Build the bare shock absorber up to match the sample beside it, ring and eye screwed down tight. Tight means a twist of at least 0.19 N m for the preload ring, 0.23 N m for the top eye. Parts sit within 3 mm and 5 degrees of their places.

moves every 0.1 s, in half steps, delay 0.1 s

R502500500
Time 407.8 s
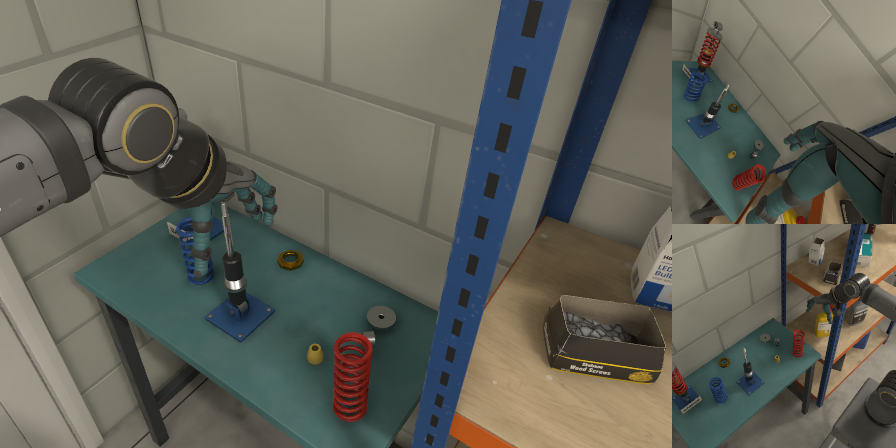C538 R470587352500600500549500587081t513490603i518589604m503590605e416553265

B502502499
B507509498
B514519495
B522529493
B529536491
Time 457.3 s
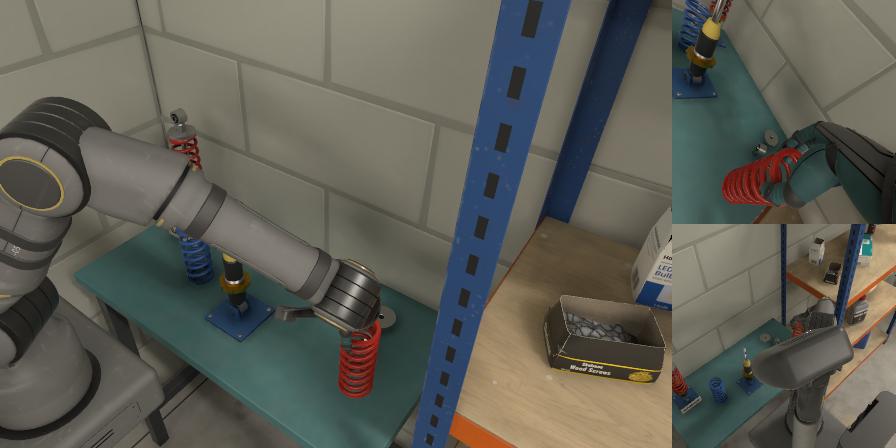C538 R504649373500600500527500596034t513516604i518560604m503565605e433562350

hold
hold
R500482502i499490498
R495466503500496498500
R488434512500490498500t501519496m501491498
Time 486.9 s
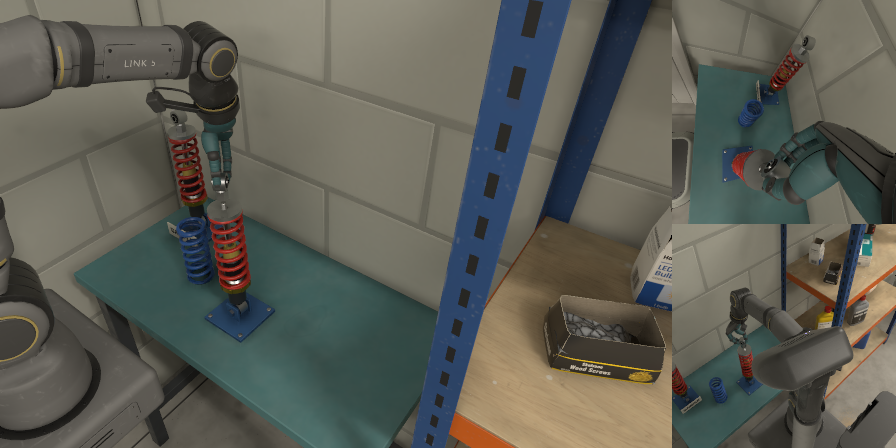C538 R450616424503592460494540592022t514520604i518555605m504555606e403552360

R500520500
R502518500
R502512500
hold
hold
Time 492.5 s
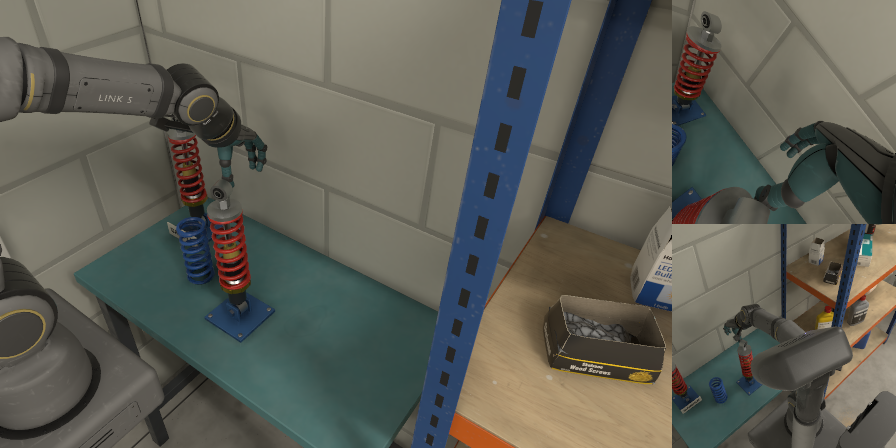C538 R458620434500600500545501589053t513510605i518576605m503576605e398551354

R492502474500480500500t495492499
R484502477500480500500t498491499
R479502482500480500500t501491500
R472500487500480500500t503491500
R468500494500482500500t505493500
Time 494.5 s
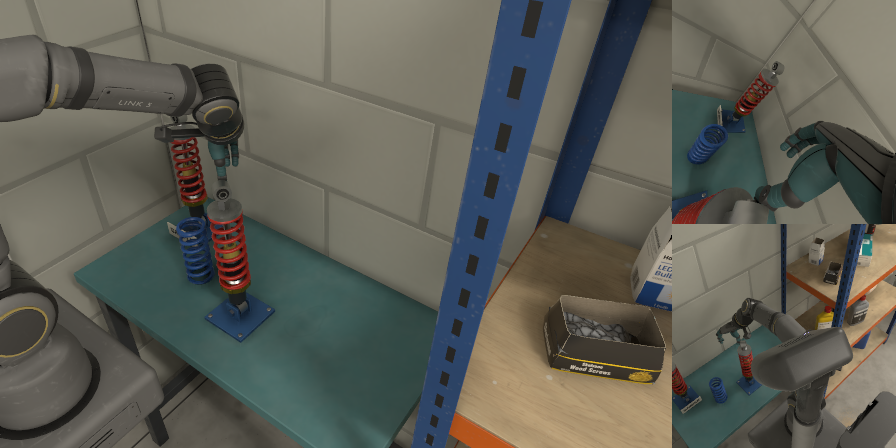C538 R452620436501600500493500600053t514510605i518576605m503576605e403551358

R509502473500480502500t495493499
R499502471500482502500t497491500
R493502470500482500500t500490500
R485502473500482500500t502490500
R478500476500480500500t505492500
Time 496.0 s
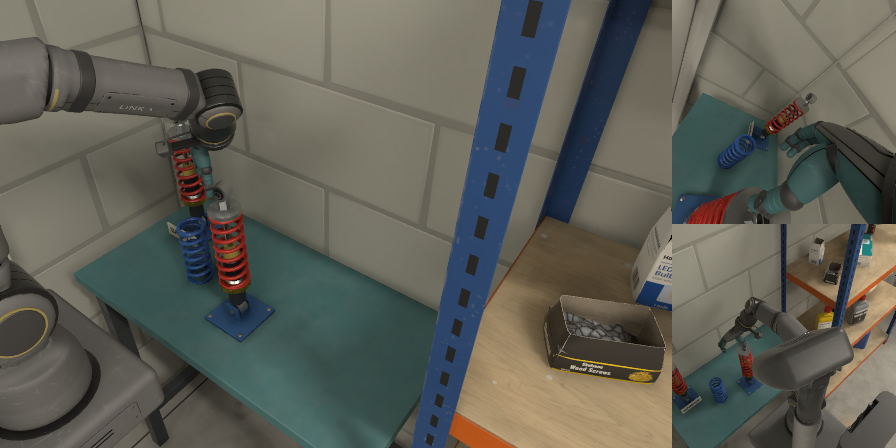C538 R443621431500600500459500591062t518501604i518576605m503576605e402551357

R502500502t495506500
Rt495505500
Rt494504500
Rt493503500
Rt493501500
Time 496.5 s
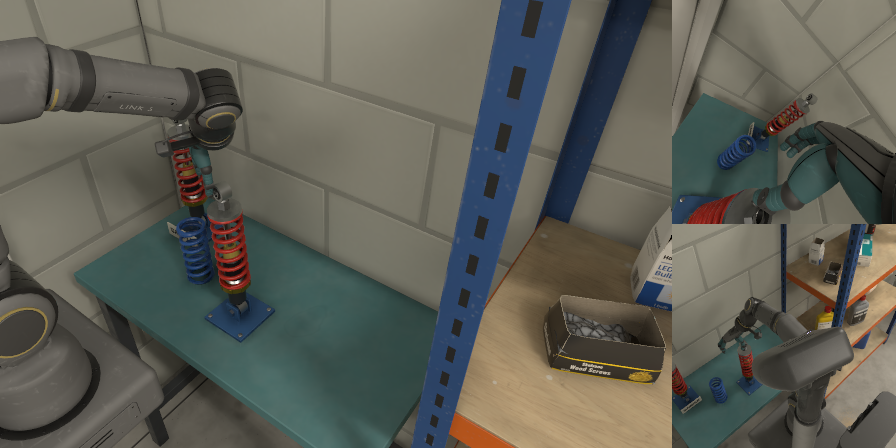C538 R443621431500600500459500591057t516506604i518576605m503576605e402551358

R503500505500498500500t493500500
R500500510500492500500t493499500
R499500516500486500500t492499500
R503502519500482500500
R509502518500480500500t492499499
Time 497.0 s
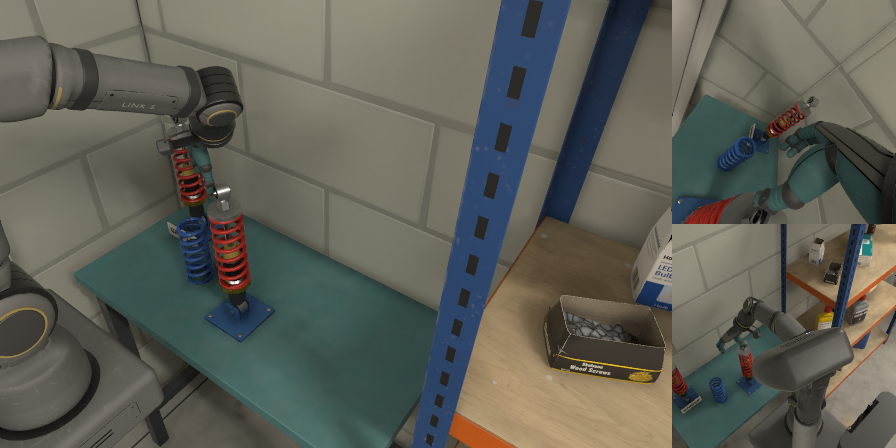C538 R442621433500600500454500589058t514506605i518576605m503576605e403552359

R518502515500480500500t492498499
R521502508500480500500t493497499
R524502500500480500500t494495499
R524502492500480500500t497494499
R523502486500480502500
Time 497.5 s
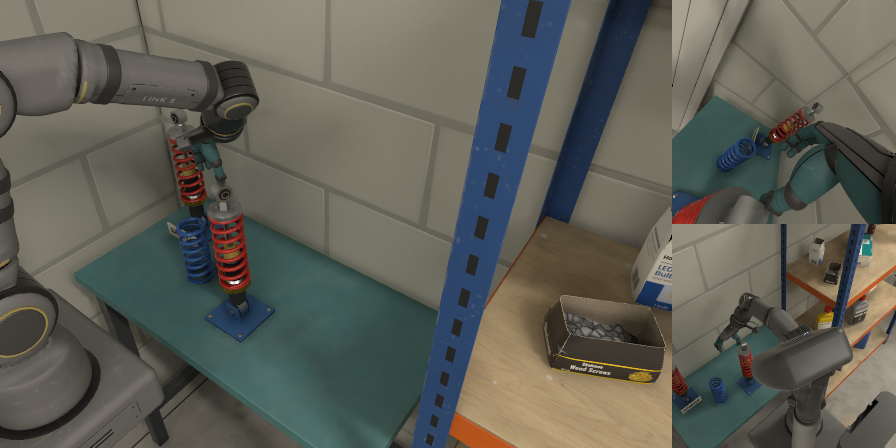C538 R445621435501600500442501582057t507506604i518576605m503576605e408553364

R518502479500480502500t501494499
R513500474500480502500t503493499
R507500471500482500500t504493499
R500500467500482500500t506494500
R491500468500482500500t507496500
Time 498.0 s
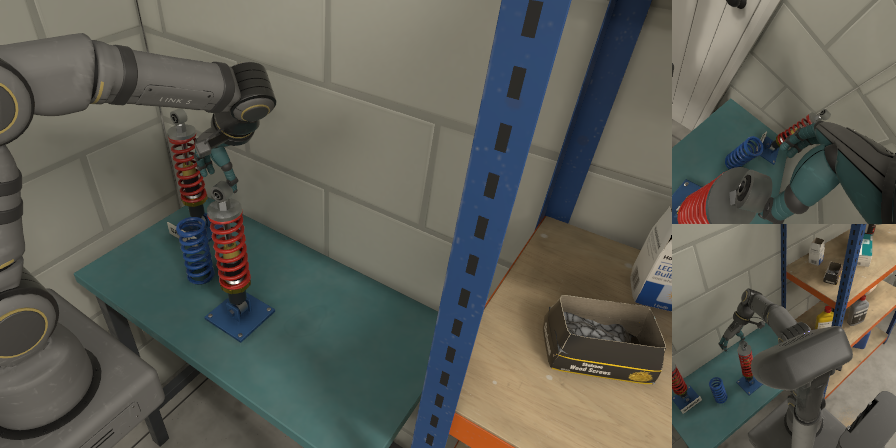C538 R448621431500600500432500573063t506500603i518576605m503576605e410553366

R485500471500482500500t509498501
R478500476500482500500t509501501
R473500481500482502500t509503501
R470500488498480502500t508505501
R470500497498480500500t505507501
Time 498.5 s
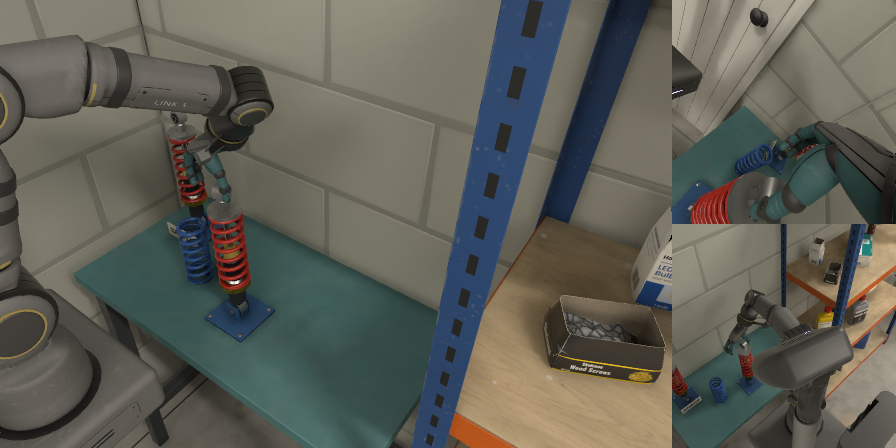C538 R444621426500600500423500563066t515497604i518576605m503576605e408553364

R471500503498480500500t502507500
R476500510500482500500t500508500
R481500515500482500500t498508500
R489500518500482500500t497507500
R496500520500480500500t495505501
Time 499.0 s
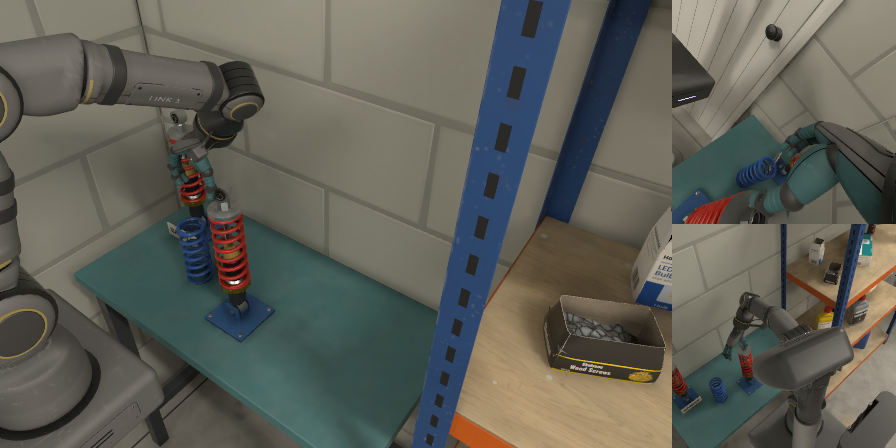C538 R439621427501600500415501553059t519504604i518576605m503576605e408553365

R503502519500480502500t494503501
R509502518500480502500t493501500
R516502513500480502500t492500500
R523502508500480500500t492498500
R529502499500480500500t493496500
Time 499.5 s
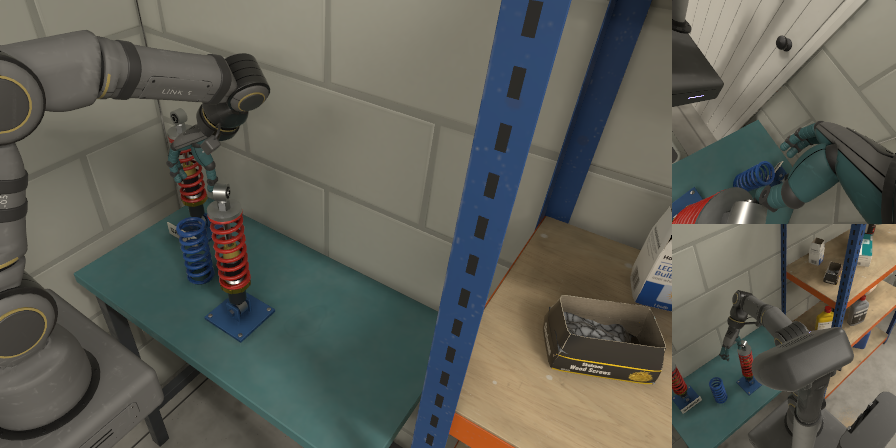C538 R440621431500600500409500541054t513509605i518576605m503576605e412555370

R528502491500480500500t496494499
R525502484500482500500t498493499
R522502478500482500500t501492499
R517500471500482500500t503491499
R512500468500482500500t505492500
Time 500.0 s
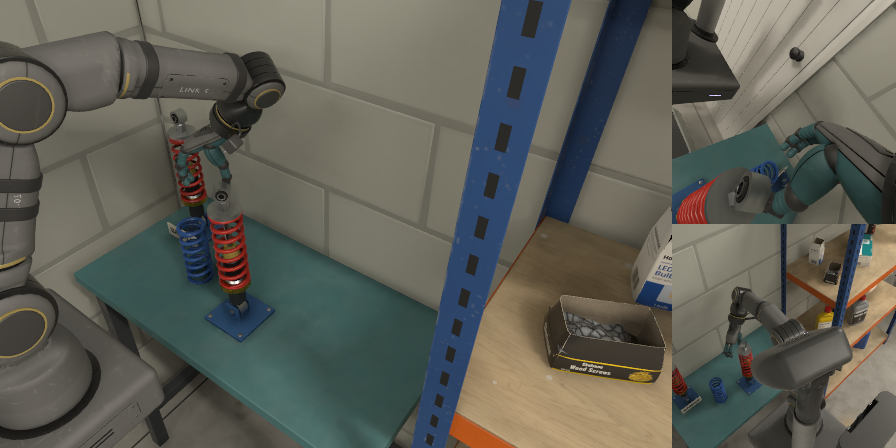C538 R444621428501600500404501528059t505504604i518576605m503576605e415556372

R502500466500482502500t507495500
R495500469500484502500t509498501
Rt510501501
R500500488t510503501
R513498494t508506501
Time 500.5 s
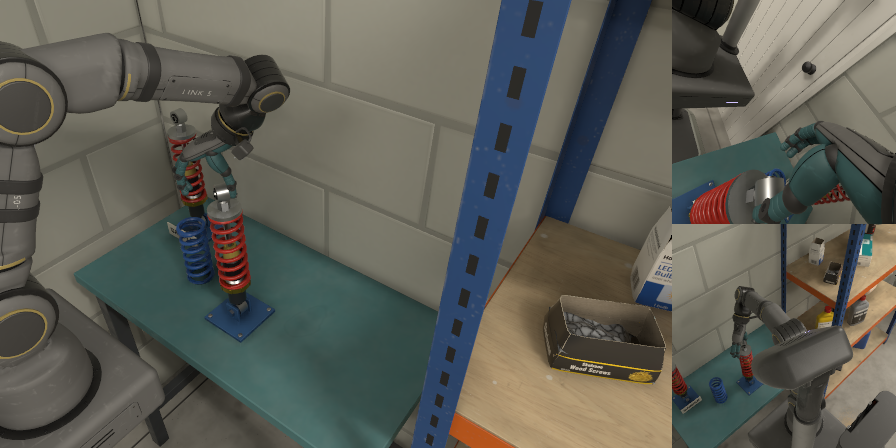C538 R444621423500600500402500518067t512496604i518576605m503576605e414556371

R527496497t506507501
R539496499t503507501
R538496501t500505500
R526498501500500498500t496502500
Rt496500500
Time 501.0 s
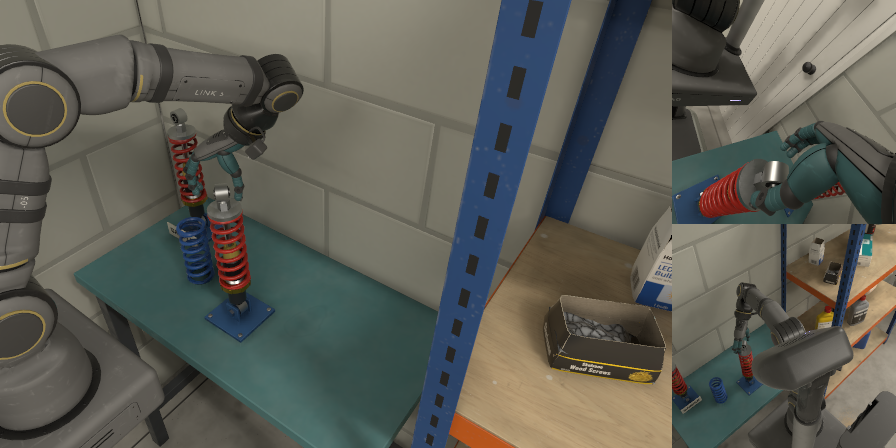C538 R450620423500600500402500518059t516504605i518576605m503576605e418558373

hold
Rt498499500
hold
Rt499501500i500497500m500498500
Rt500504500i500494500m500495500
Ri500494500
Rt500504500i500494500m500495500
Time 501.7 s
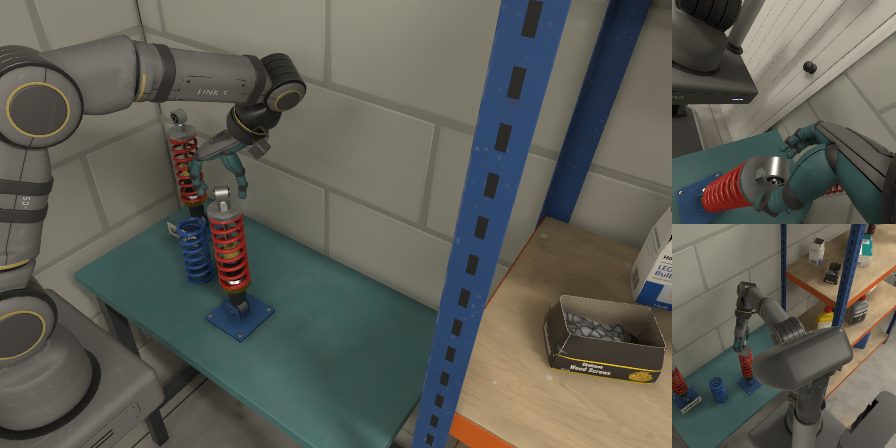C538 R451620423501600500402501518053t513506605i518571605m504572605e418558373

Rt500504500i500494500m500495500
Rt500504500i500495500m500495500
Rt500504500i500495500m500495500
Rt500504500i500495500m500495500
Rt500504500m500495500
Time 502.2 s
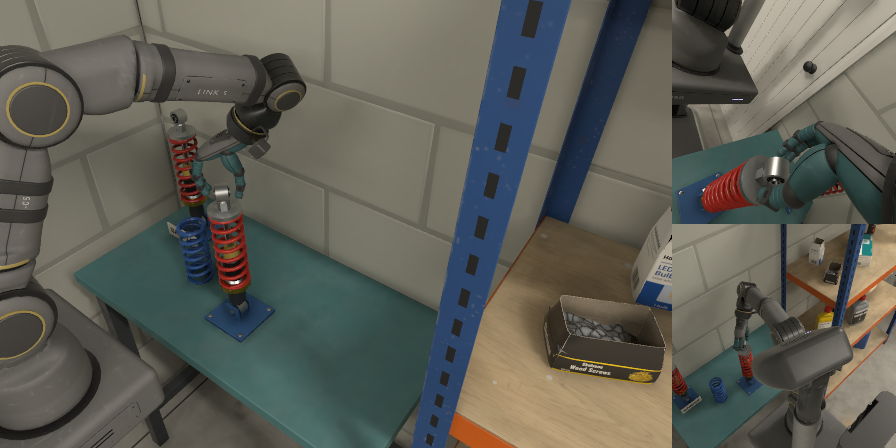C538 R451620423501600500402501518040t513511605i518563605m504565605e418558373

Rt500504500i500496500m500495500
Rt500505500i500496500m500495500
Rt500505500i500496500m500495500
Rt500505500i500496500m500495500
Rt500505500i500496500m500501500
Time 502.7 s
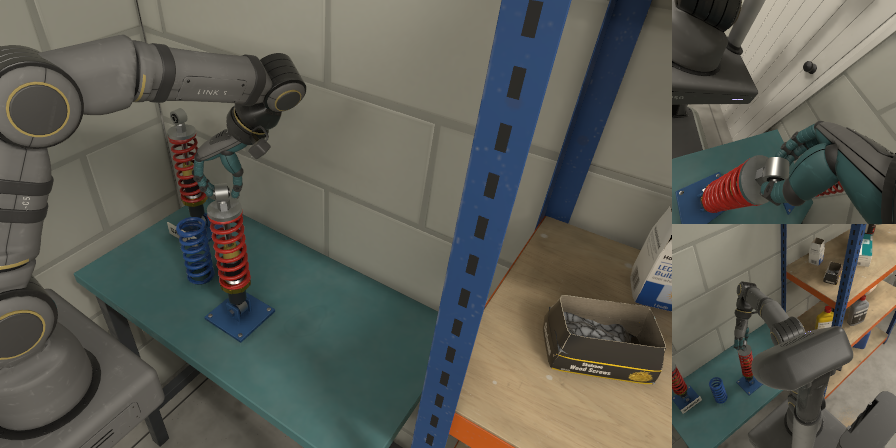C538 R451620423501600500402501518028t513517605i518557605m504559605e418558373

Rt500505500i500496500m500501500
Rt500501500i500496501
Ri500496500
Rt500506499i500498499m500498499
Rt501521494i499489496m500493498
Rt503534486i499481492m500489496
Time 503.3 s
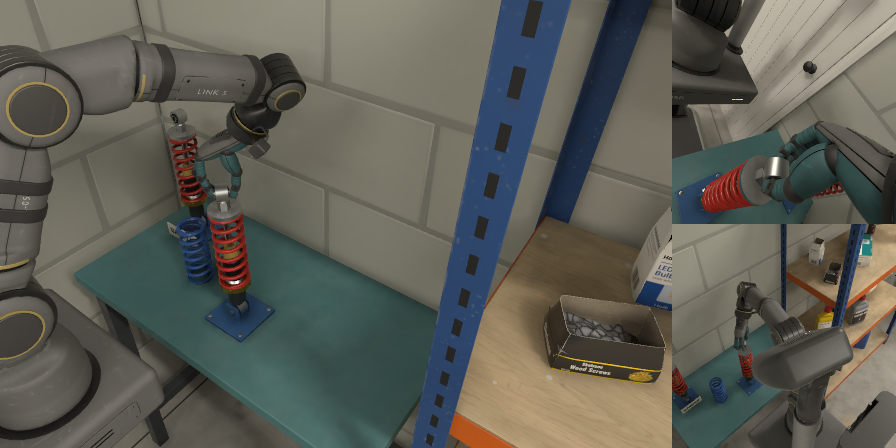C538 R451620423501600500402501518024t513520605i518553605m504559605e418558373

Rt504536483i499478490m500487496
Rt503533484m500487495
Rt502533484i499477489
R500498502500510502500
R500498500500526502500t502534483
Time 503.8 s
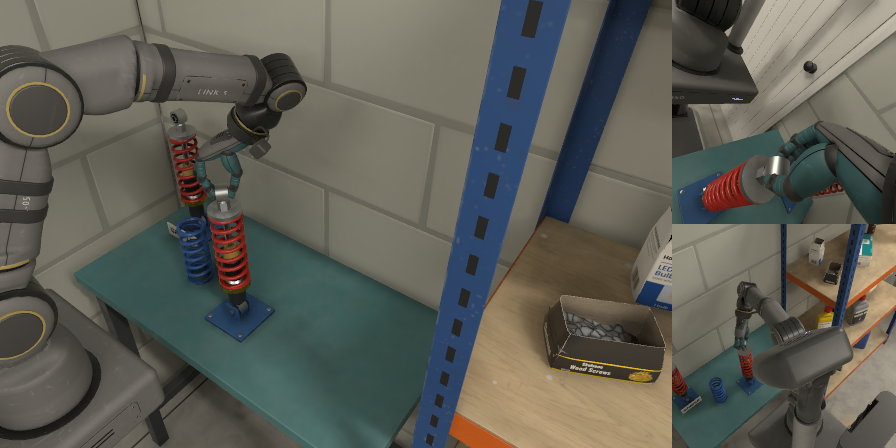C538 R451620423501600500402501518019t515524604i518552605m503558605e418558373

R500500502500552502500
R500500502500578500500t501533484i498479490
R498500502500594500500t500526489i498483492m500490496
R500500502500602500500t500529487i499481491m501489496
R501500504500606500500t501532485i500478490m501489496
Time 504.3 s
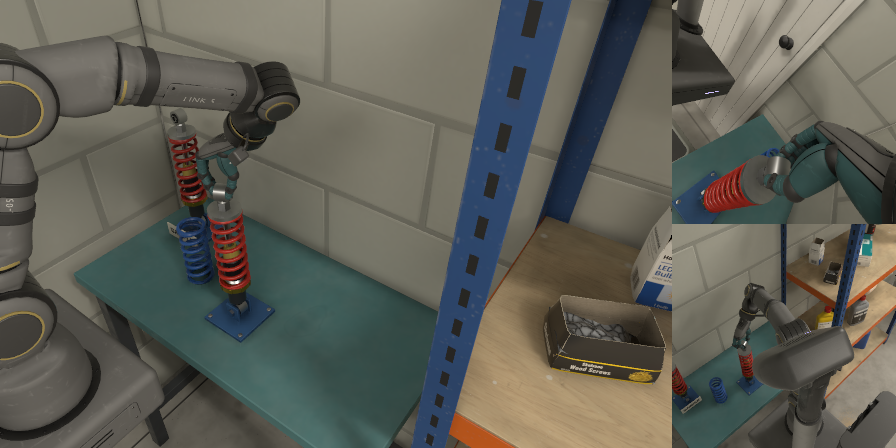C538 R451620423501600499418501558019t514523604i517553605m503558605e411554365

R502500502500606500500t501530487i498482492m501489496
R500500502502606500500t501525490i497486494m499490496
R502500502502606500500t503528488i498483492m499489496
R504500503502606500500t505531486i499480491m500488496
R504500503500606500500t506535484i498479490m500485495
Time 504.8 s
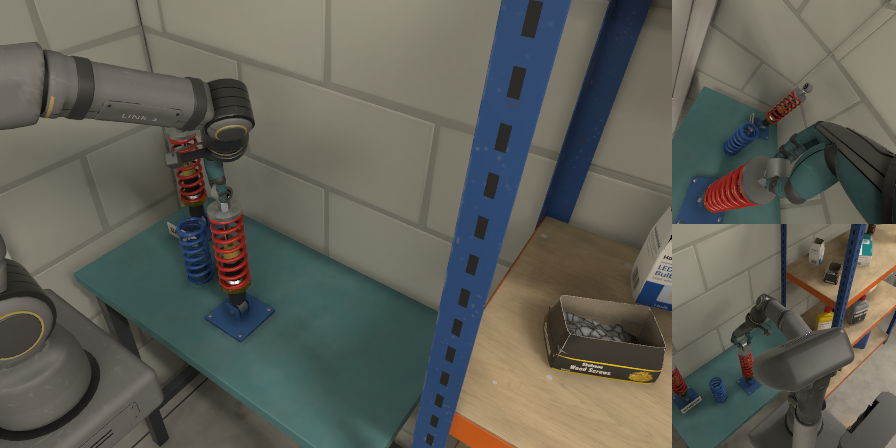C538 R450621423500600499479501598020t511523604i519551605m504560605e398551352

R504500503500604500500t507535483
R506500501502604500500m499484494
R508500501502596498500t510534484
R510500500502586498500
R510500500500578498500
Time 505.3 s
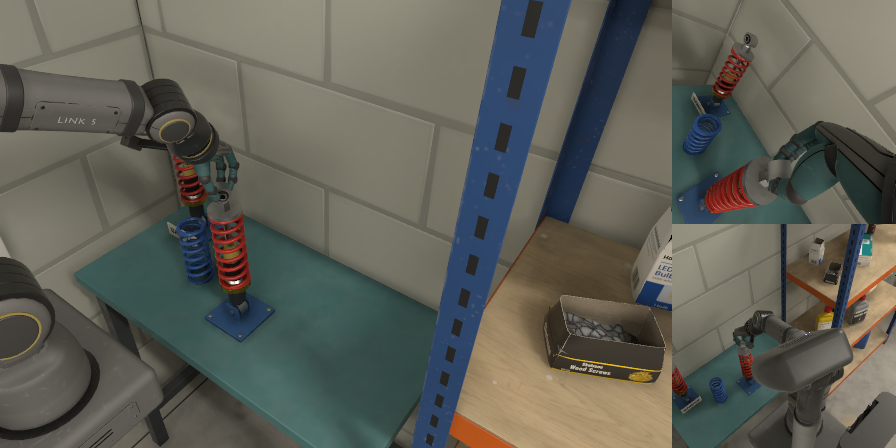C538 R449621424499600500547500588019t508524603i518552605m504560605e386552346

R511500498500574500500t512534483
R511500496500572500500
R511500496500572500500
R511500496498574500500t513535483
R509500494498574500500
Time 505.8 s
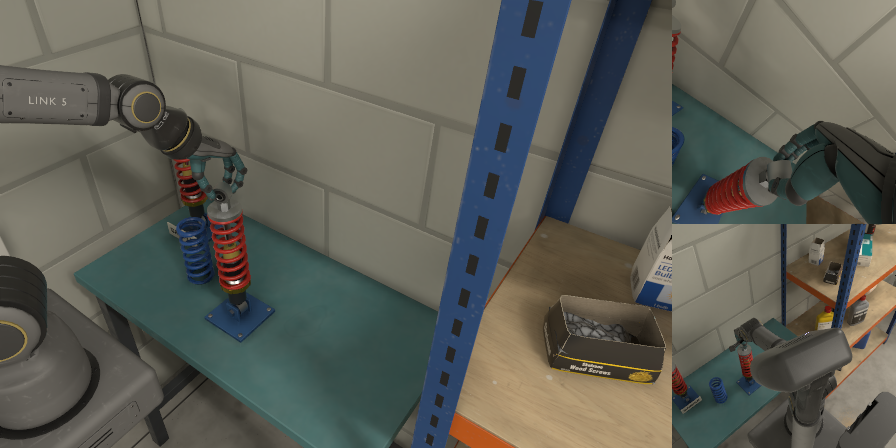C538 R450621425500600501583500555020t507523604i518551605m504560605e378554352

R509500494498574500500t515535483
R508500491500574500500
R508500491500568500500
R508500491498560500500t517536482
R506500489498542502500
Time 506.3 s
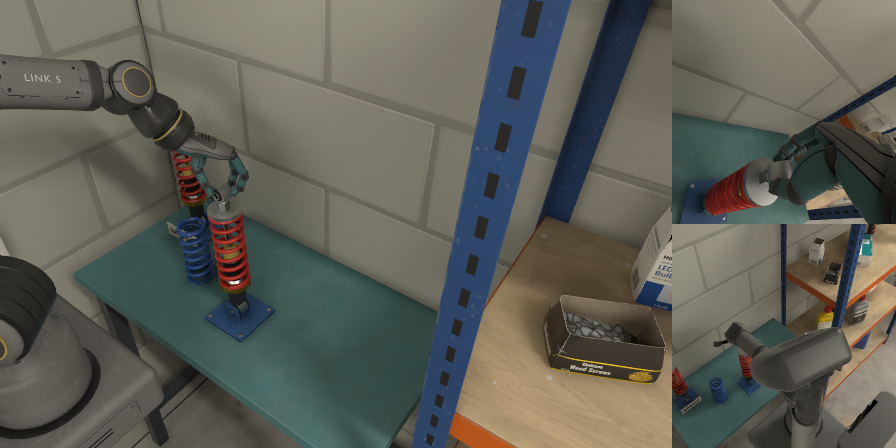C538 R450621425500600501599500512020t506523603i518551605m505560605e375555361

R506500489498526502500
Rt520536481m499483493
hold
Rt522537481m499482492
hold
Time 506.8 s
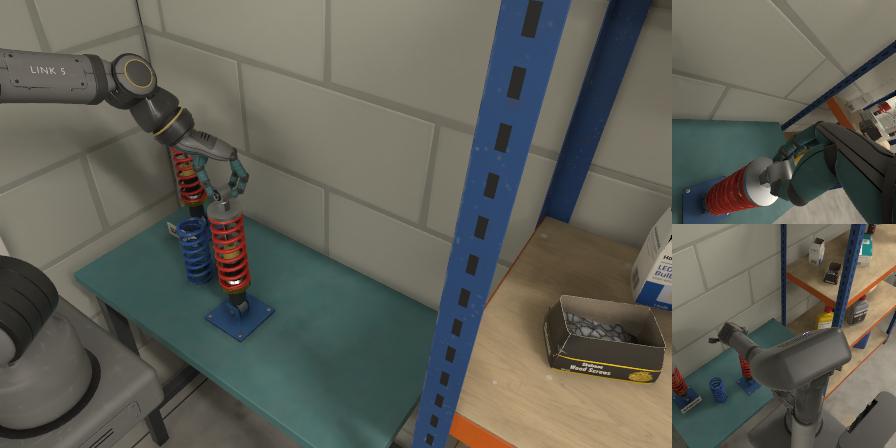C538 R450621425500600501600500499020t505523603i518550604m505562605e375556363

Rt514524492i499488495m499488496
Rt503504499i500498499m500498500
Rt500499500i500501500m500501500
Rt499499500i499502500m500501500
Rt499499500i499503500m500502500
Rt500498500i499504500m500502500
Rt503492500i500512501m500507500
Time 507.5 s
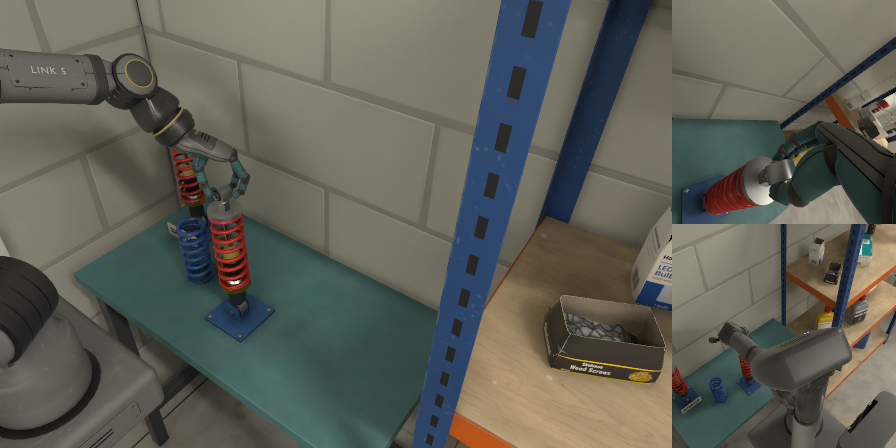C538 R450621425500600501600500497025t504520603i519551604m505564606e375556363

Rt506487501i500520501m499510500
Rt506491501i499520500m499507500
Rt505495501i498510500m499502500
Rt503499500i499501500m499498499
Rm500496500
